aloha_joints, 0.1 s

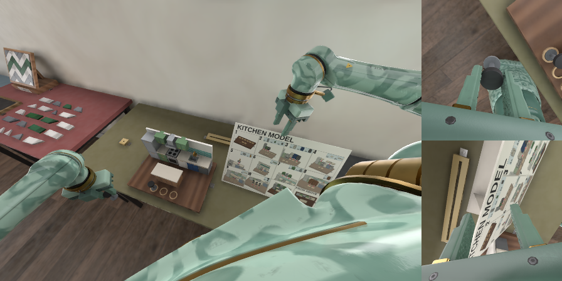R joints 120 92 -118 124 -127 110 -78, 312 -424 305, 0 0 -100, -97 26 0, 48. L joints 47 44 -60 107 93 -114 86, 419 223 156, 6 1 -100, -8 -100 -1, 27. Torso joints 475. Base. Head -26 50. Camera 97 -34 668, 57 -28 -77, -44 -90 0
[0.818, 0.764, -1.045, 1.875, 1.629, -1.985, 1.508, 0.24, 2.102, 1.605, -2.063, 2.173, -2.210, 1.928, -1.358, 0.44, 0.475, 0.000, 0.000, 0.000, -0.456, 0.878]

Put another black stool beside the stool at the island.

[0.844, 0.627, -1.106, 1.900, 1.613, -2.033, 1.343, 0.20, 2.103, 1.607, -2.063, 2.173, -2.210, 1.929, -1.360, 0.44, 0.475, 0.000, 0.000, 0.000, -0.456, 0.878]
